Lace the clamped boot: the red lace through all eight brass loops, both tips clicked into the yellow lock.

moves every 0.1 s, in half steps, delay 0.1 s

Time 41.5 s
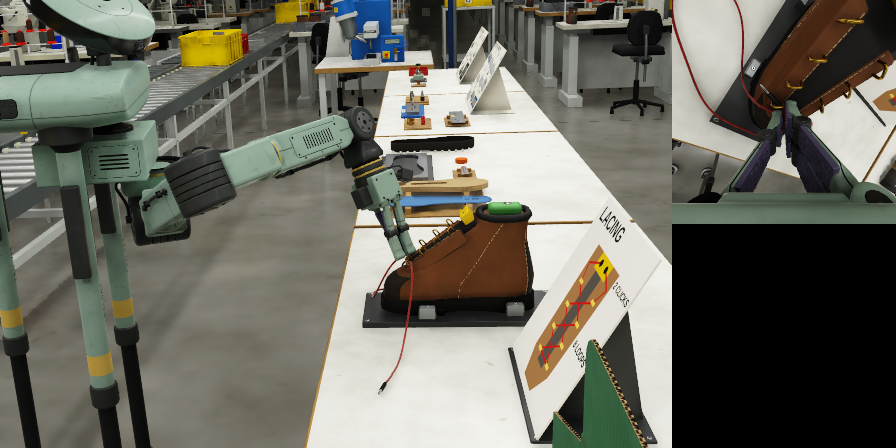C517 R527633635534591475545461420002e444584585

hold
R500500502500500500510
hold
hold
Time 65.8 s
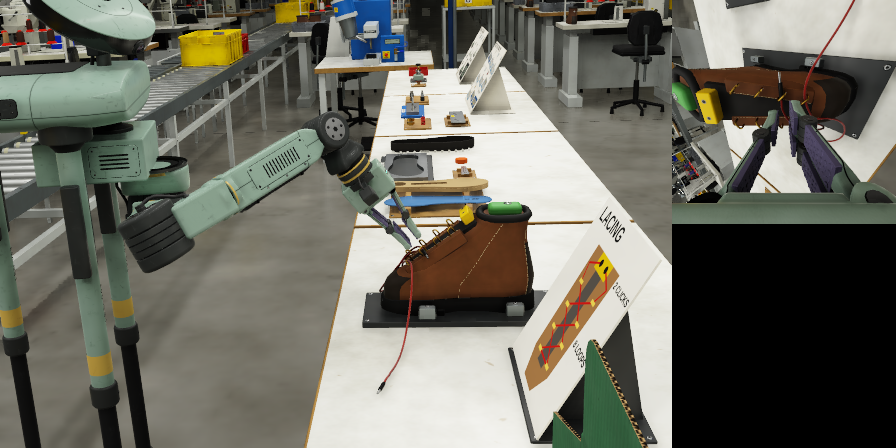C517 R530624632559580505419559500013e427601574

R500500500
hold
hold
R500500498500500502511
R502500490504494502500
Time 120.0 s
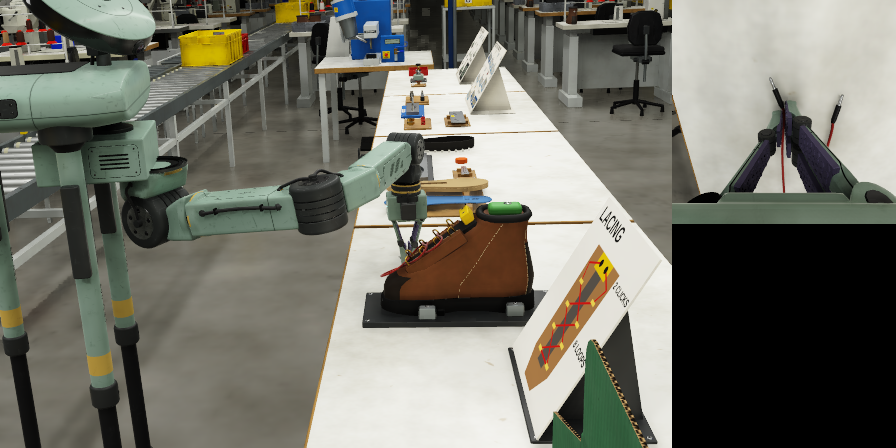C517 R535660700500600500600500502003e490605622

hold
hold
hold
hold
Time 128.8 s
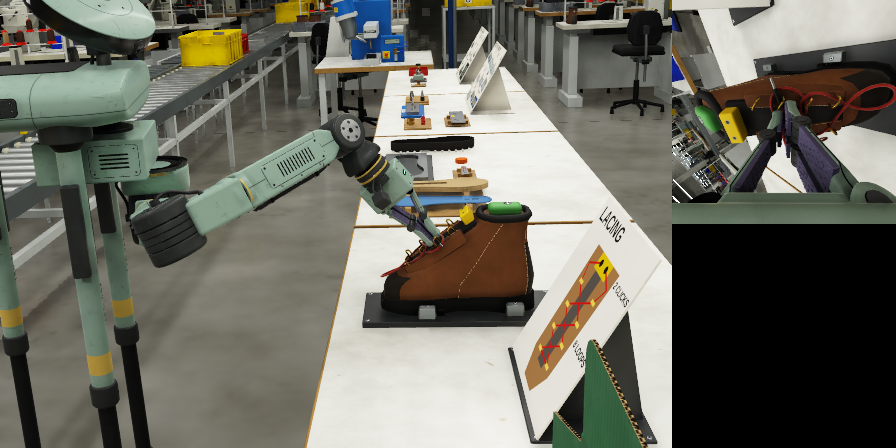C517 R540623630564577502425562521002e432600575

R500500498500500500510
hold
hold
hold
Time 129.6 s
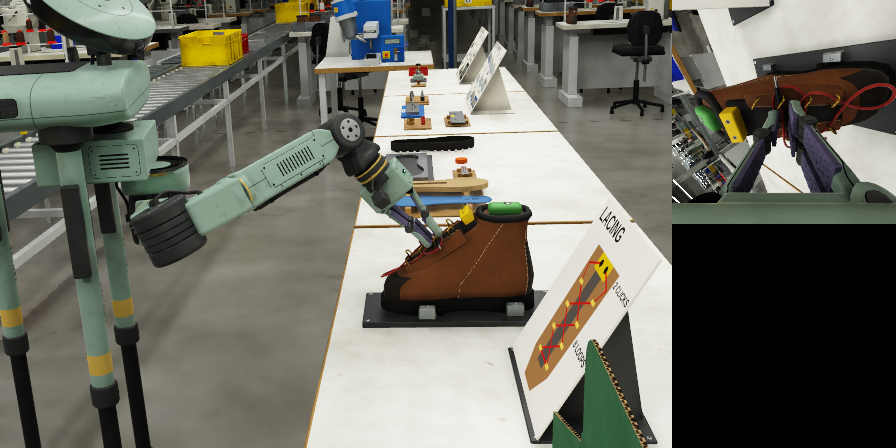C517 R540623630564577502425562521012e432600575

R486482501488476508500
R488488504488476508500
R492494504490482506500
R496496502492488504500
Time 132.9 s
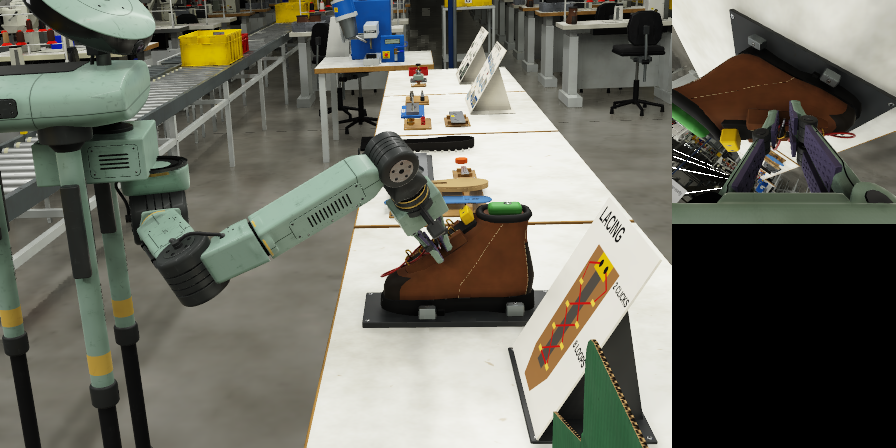C517 R543626616536578551414549486013e440617576

hold
hold
hold
hold
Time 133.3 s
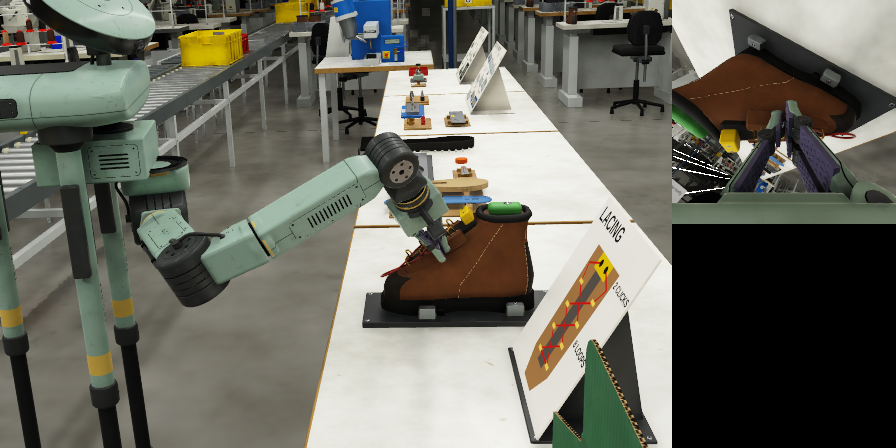C517 R543626616536578551414549486004e440617576

hold
R500500500
hold
hold
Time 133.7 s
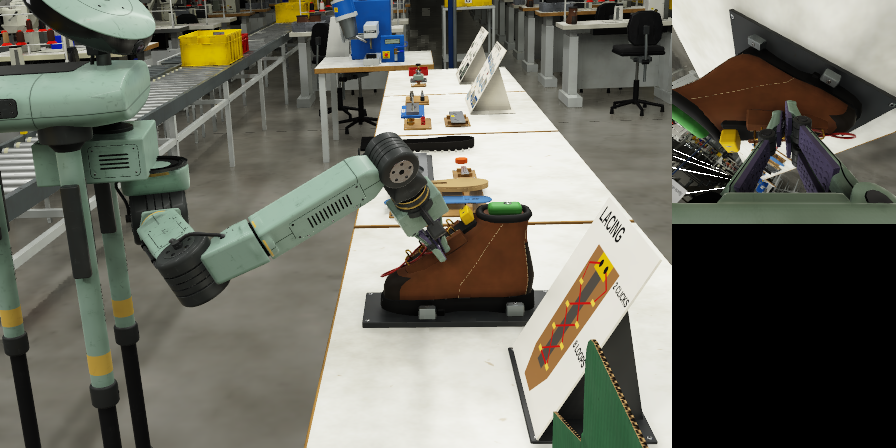C517 R543626616536578551414549486003e440617576

R500500494
R499498486498502500500
R493496470498504504500
R486496455496508508500
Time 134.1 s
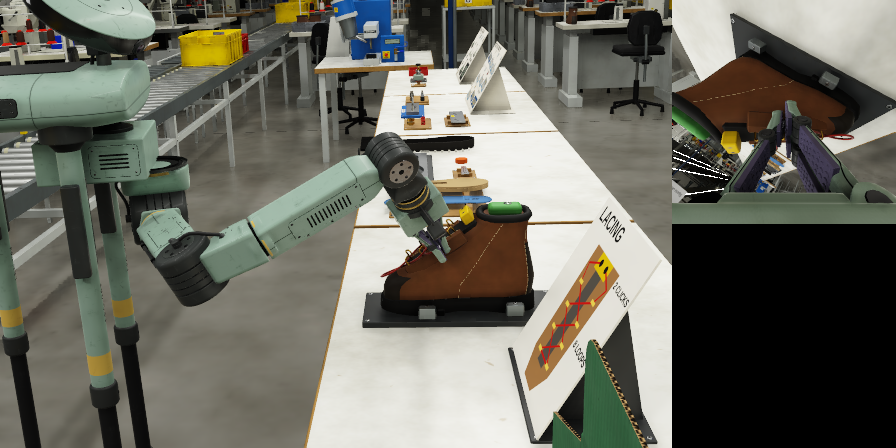C517 R543626614536578551414549486003e440617576

R475506433491518516500
R463522415487528526500
R454536400483534531500
R448546392481536535500
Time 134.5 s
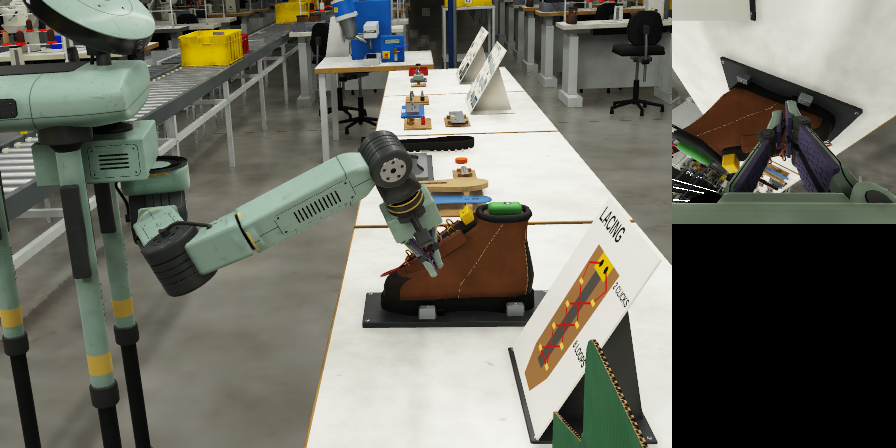C517 R537628599532586540407536497003e436612575

R450550394481534533500
R452552396483532531500e484484499
R456554404487528526500e490500498
R457558410489522522500
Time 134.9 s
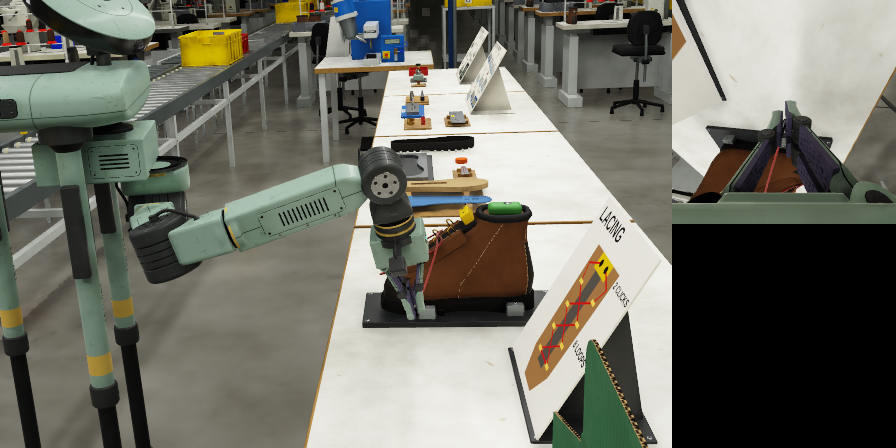C517 R527639577518596522403515517003e430606574

R459558414489520520500
R459558418489518518500
R465554431489516516500
R474548449492514512500
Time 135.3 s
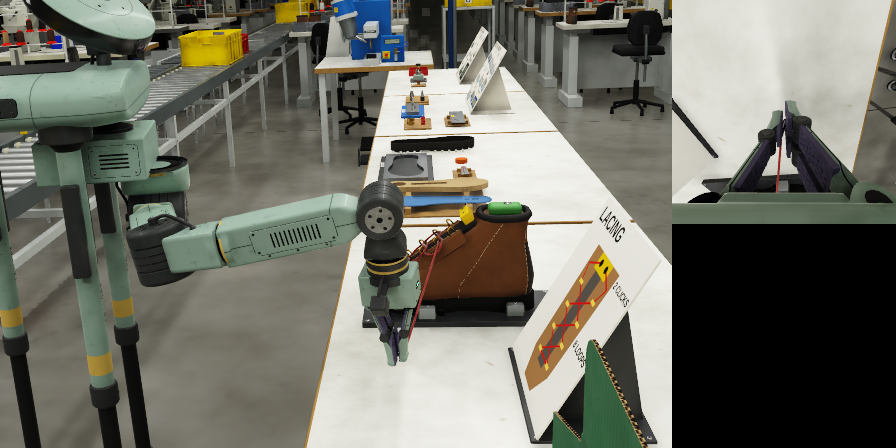C517 R519651559508599514405503530003e429608573

R493534484494508508500
R506522512
R511514524
R507510520500500500510
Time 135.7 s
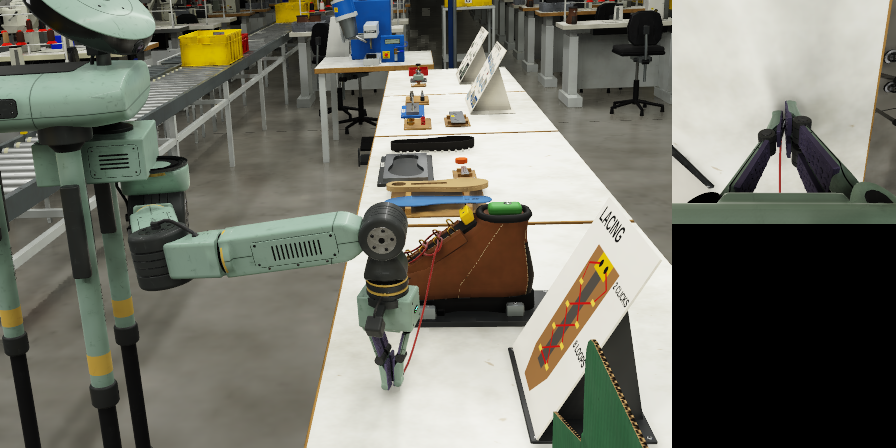C517 R518658557504599510406500534003e429610573

hold
R502502504
hold
hold
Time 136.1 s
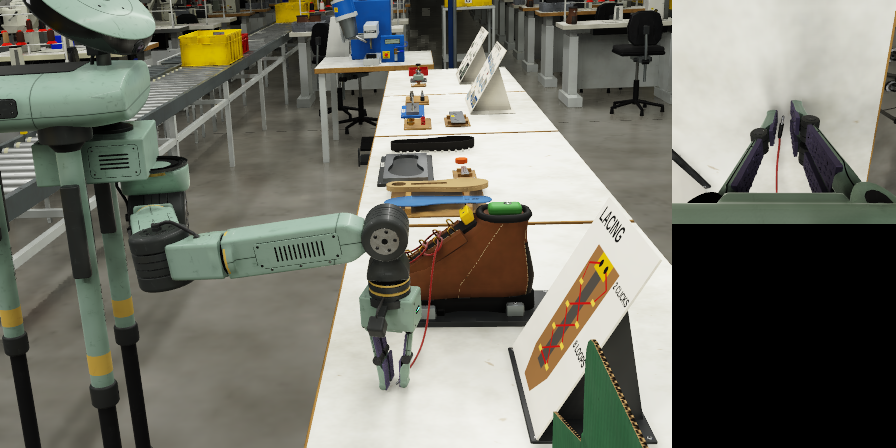C517 R518659559504599510406500535016e429610573

hold
hold
hold
hold
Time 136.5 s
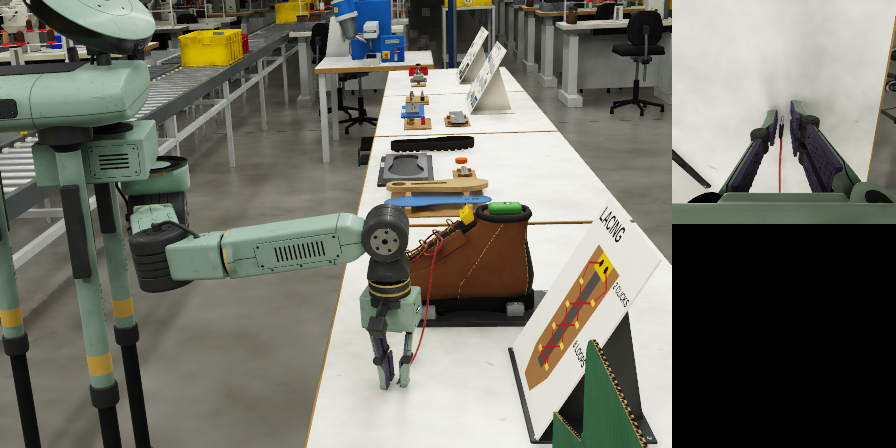C517 R519659559504599510406500535016e429610573

hold
R500492504
R502480512500496500518
R503452528500484498500
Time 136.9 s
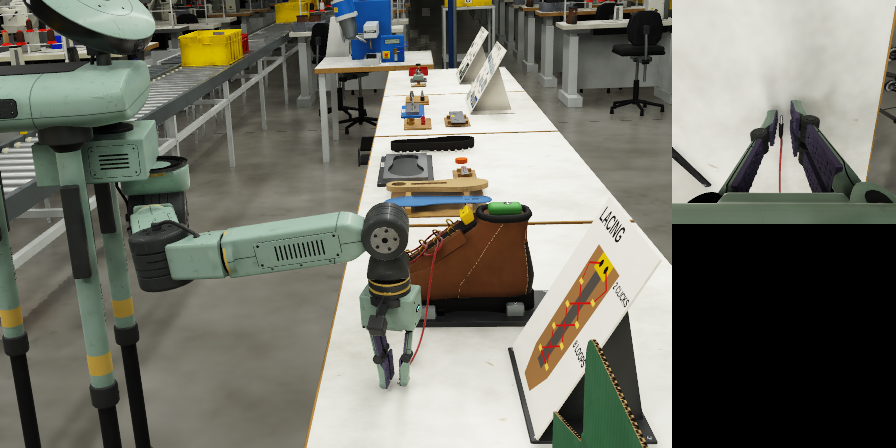C517 R519658559504599510406500534016e429610573

R502426544498472498500
R500404556496460496500
R498396564496450496500e495426514
R497398576498440496500
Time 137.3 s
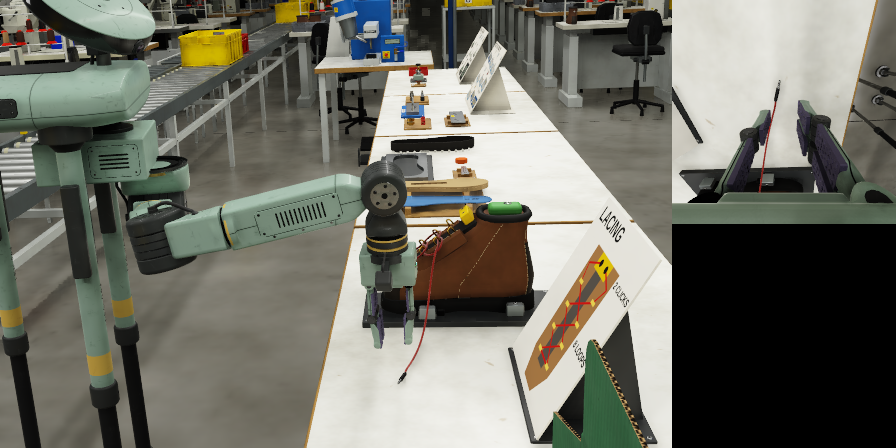C517 R519642569504600509401503512034e429603574

R497402588496430496500
R498416598496422496500
R500426604496416496500
R504436610496410496500e525462519
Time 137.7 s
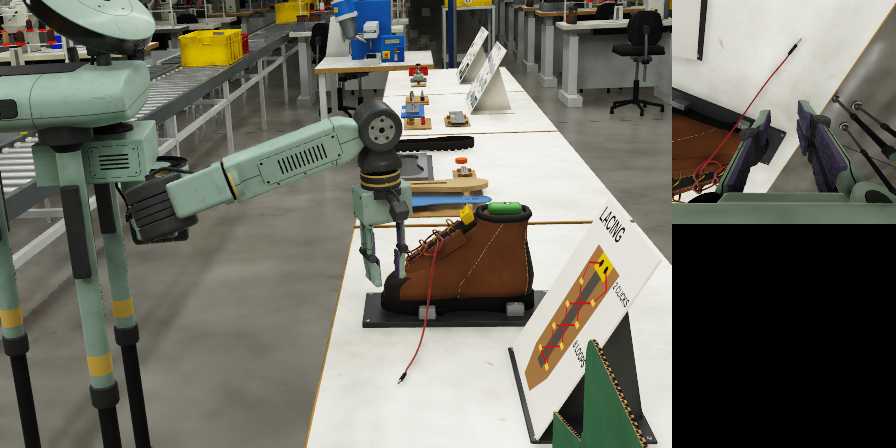C517 R518622588503600507408506461034e430591577

R508446614496406496500e531458523
R514458617496406496500
R518470619496404496500
R524484617498404498500
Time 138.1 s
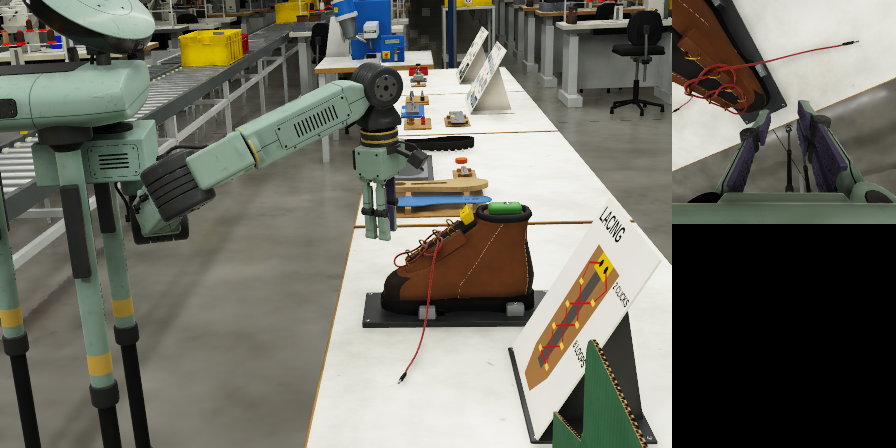C517 R519612612502600505453506412034e436584582

R528494617496404498500
R534508617496404498500
R538518618498402498500e572496543
R544528616498404498500e576496551
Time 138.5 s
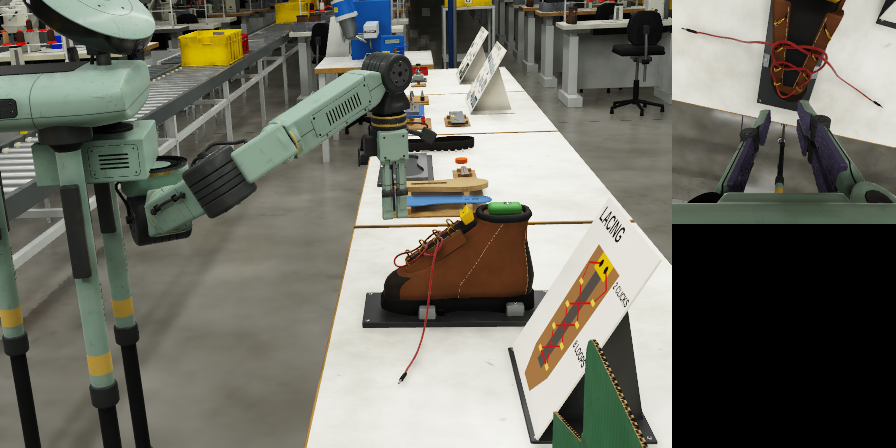C517 R525611637501600503522503402034e452584588

R548534612498406498500e582510555
R552544612498406498500
R552554602498414498500
R548568594498422498500e568530557
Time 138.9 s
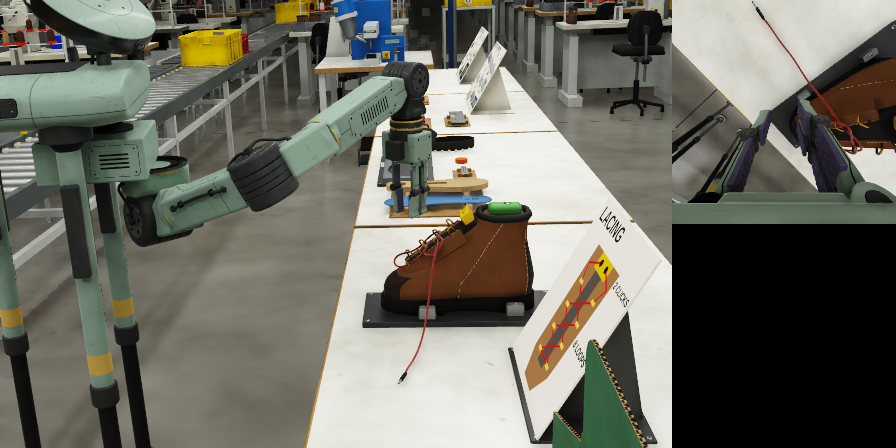C517 R536621663500600501583501445034e473588604

R545578580498434500500e550520550
R537580567500452500500e540520542
R532578553500470498500e535530533
R526574541500486498500
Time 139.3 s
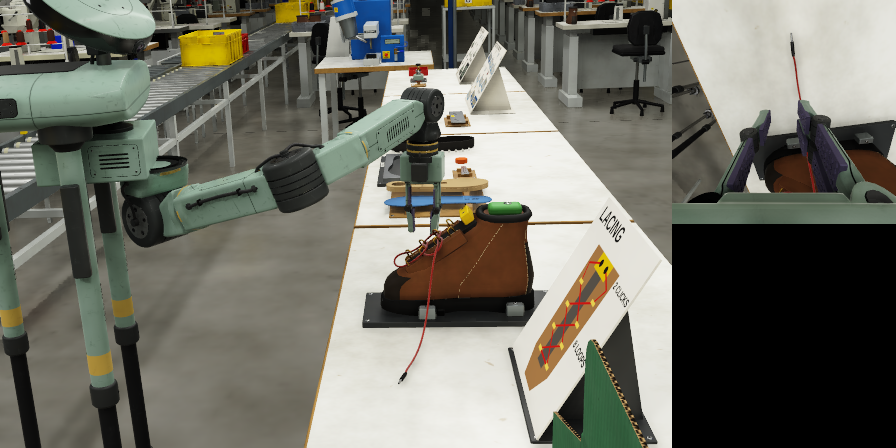C517 R542635677499600500597501477034e481591612

R525572537500494498500
R523570535
R521564533502498498500
R517550527
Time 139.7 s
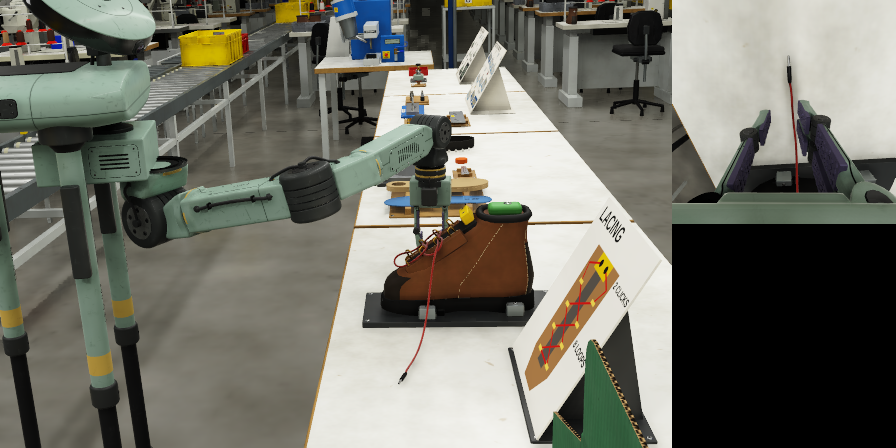C517 R547650685499600499598501482034e487598618

R511534518
R506516508
hold
hold
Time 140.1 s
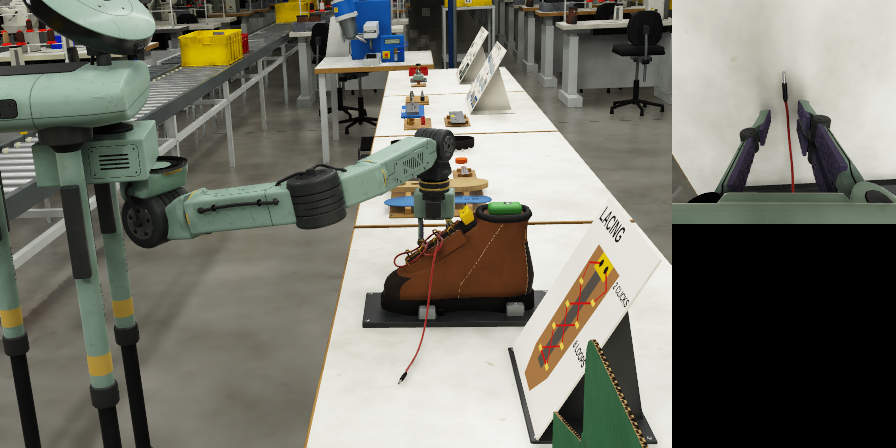C517 R549656689500600500598500483034e489602621

R500500500
hold
hold
R504508502500488500482
R506516502500480500500
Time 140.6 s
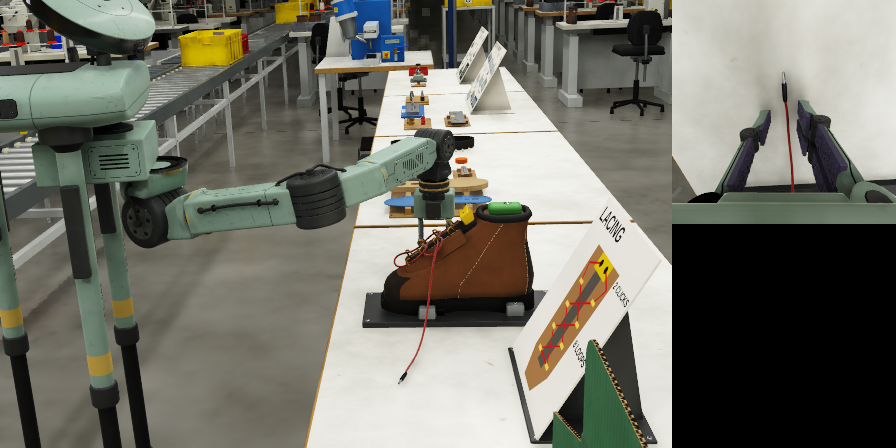C517 R549656689500600500599500483034e489603621

R506518502500484500500
R502514502
R500508500
hold
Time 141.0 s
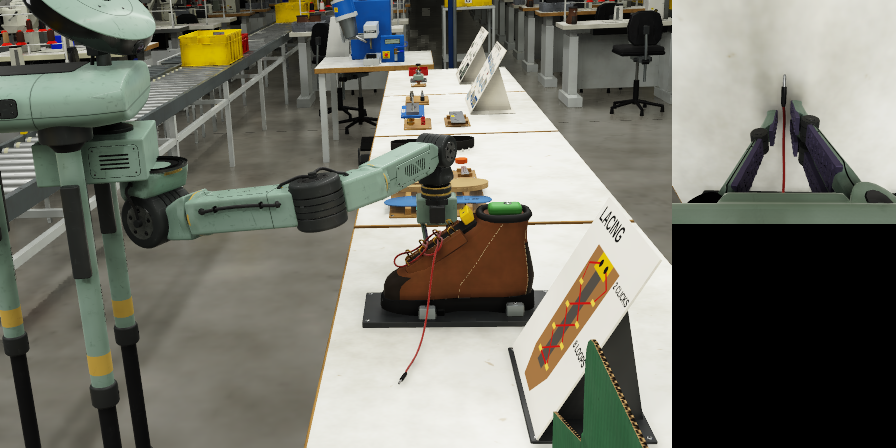C517 R550659689500600500600500493016e490604622

hold
R500502500500500500492
R500502500500500500492
R500502500500500500492
R500500500500500500489
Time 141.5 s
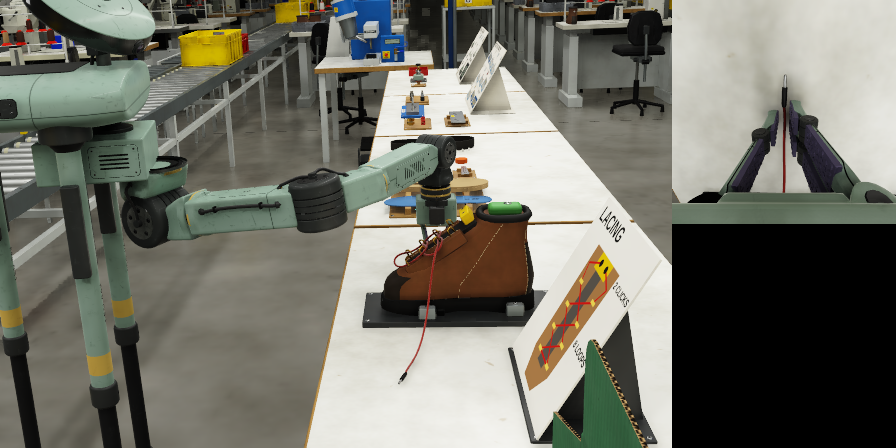C517 R550660689500600500600500493011e490605622

R500500500
hold
hold
hold
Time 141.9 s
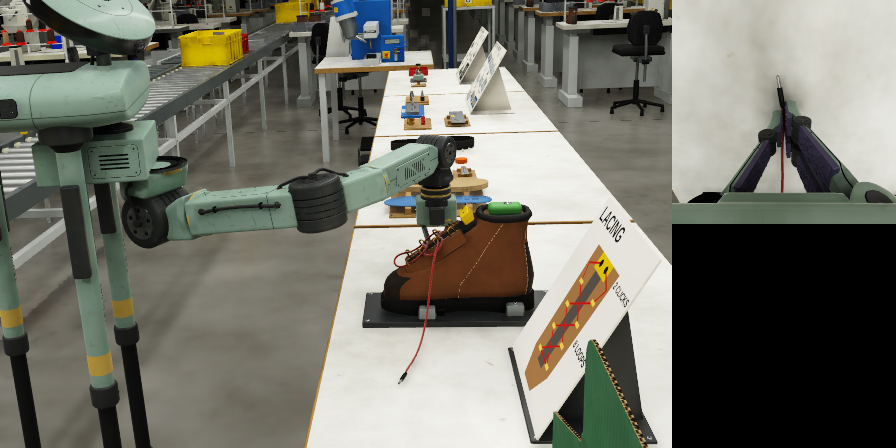C517 R550660689500600500600500493002e490605622

hold
hold
hold
R500484498500506500500
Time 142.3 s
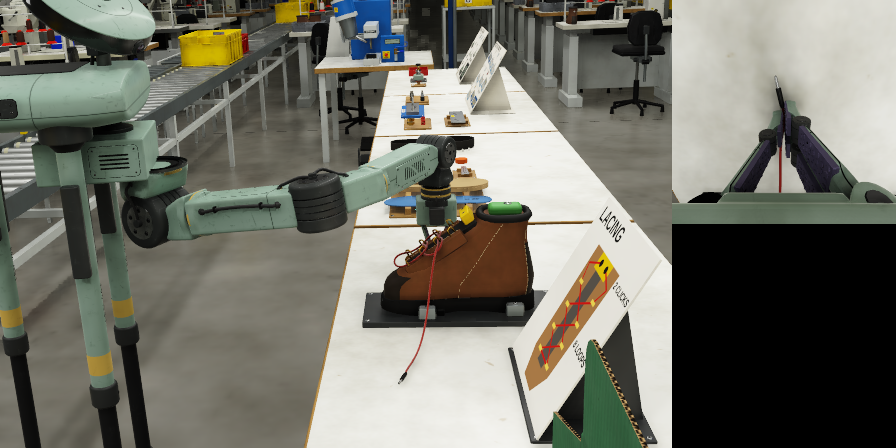C517 R550660689500600500600500493001e490605622

R498462496500516500500
R496432488500538500500
R493412482500560498500
R491406474500578496500
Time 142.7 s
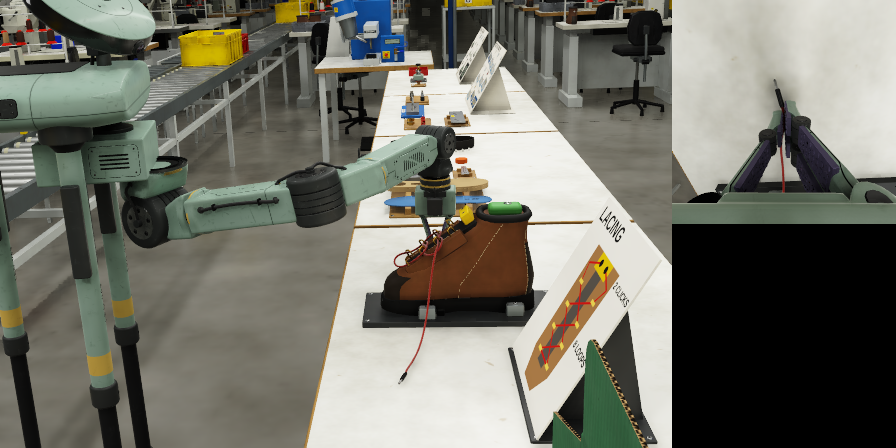C517 R550652688500600500598500479001e489600621

R487412469500586494500
R485416463502592492500
R482426459504590490500
R480432453505592486500
